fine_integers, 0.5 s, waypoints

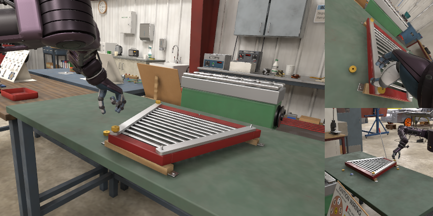R 498 43 113, 0 -1 -100, 97 24 0, 37, tips 12 14 104, 20 64 105, 5 65 105, -8 34 55, -18 33 50. Base. Camera 356 -693 335, 40 88 -27, 92 -39 7
49818,4337,11269,19300,24729,-116,3715,1245,1446,10399,1974,6389,10543,525,6453,10525,-798,3408,5506,-1761,3267,4992,0,0,0

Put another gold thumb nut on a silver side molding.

49627,9368,7093,19561,24591,129,3700,1231,1459,10399,1952,6392,10491,433,6449,10544,-801,3409,5506,-1741,3268,5006,-5,-2,0
